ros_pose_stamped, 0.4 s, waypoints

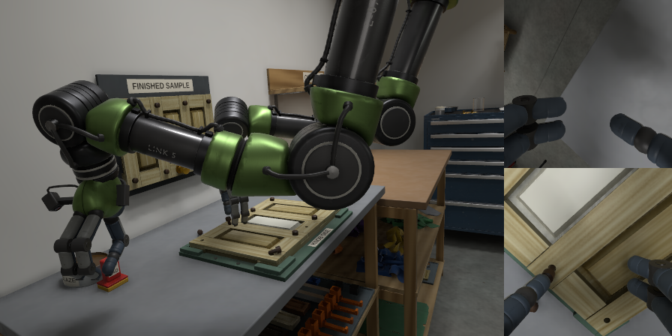R 493 65 60, -3 1 -100, -82 58 3, 73, tips 0 -45 146, 12 45 146, -12 45 146. L 452 439 92, -18 33 -93, 44 -81 -38, 36, tips 0 27 129, 12 -26 130, -12 -26 131. Base. Camera 3 678 320, 56 -81 -19, -83 -55 -9
right_pose: {position: {x: 0.4925, y: 0.0647, z: 0.0603}, orientation: {x: 0.461, y: -0.887, z: -0.010, w: 0.011}}
right_gripper: {position: 0.0729}
right_thumb: {thumb_x: 0.0000, thumb_y: -0.0452, thumb_z: 0.1458}
right_index: {index_x: 0.0115, index_y: 0.0450, index_z: 0.1465}
right_middle: {middle_x: -0.0115, middle_y: 0.0447, middle_z: 0.1461}
left_pose: {position: {x: 0.4520, y: 0.4393, z: 0.0921}, orientation: {x: -0.951, y: -0.241, z: 0.047, w: 0.186}}
left_gripper: {position: 0.0361}
left_thumb: {thumb_x: 0.0000, thumb_y: 0.0271, thumb_z: 0.1294}
left_index: {index_x: 0.0115, index_y: -0.0260, index_z: 0.1301}
left_middle: {middle_x: -0.0115, middle_y: -0.0262, middle_z: 0.1310}
base: {forward: 0.0000, left: 0.0000, turn_left: 0.000}

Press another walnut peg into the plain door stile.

right_pose: {position: {x: 0.4857, y: 0.0642, z: 0.0317}, orientation: {x: 0.461, y: -0.887, z: -0.013, w: 0.009}}
right_gripper: {position: 0.0738}
right_thumb: {thumb_x: 0.0000, thumb_y: -0.0465, thumb_z: 0.1458}
right_index: {index_x: 0.0115, index_y: 0.0449, index_z: 0.1465}
right_middle: {middle_x: -0.0115, middle_y: 0.0441, middle_z: 0.1465}
left_pose: {position: {x: 0.4514, y: 0.4383, z: 0.0924}, orientation: {x: -0.951, y: -0.241, z: 0.047, w: 0.186}}
left_thumb: {thumb_x: 0.0000, thumb_y: 0.0269, thumb_z: 0.1293}
left_index: {index_x: 0.0115, index_y: -0.0261, index_z: 0.1301}
left_middle: {middle_x: -0.0115, middle_y: -0.0258, middle_z: 0.1308}
base: {forward: 0.0001, left: 0.0000, turn_left: 0.000}
